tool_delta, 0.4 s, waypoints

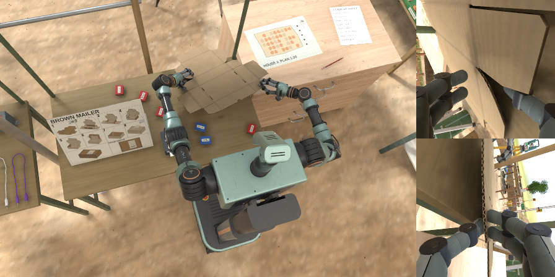R 379 1514 827, -87 30 39, -17 -93 34, 0, tips 0 -6 144, 12 8 146, -12 8 146. L -23 1564 887, 55 65 52, -49 76 -43, 43, tips 0 31 146, 12 -30 147, -12 -30 147. Base. Camera 1601, 6 95 32, 100 -6 0

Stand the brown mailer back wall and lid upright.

R500499500501500500500t500515492i500487494m500487494 L514485517510503512501t500500500i500500500m500500500 B500500500
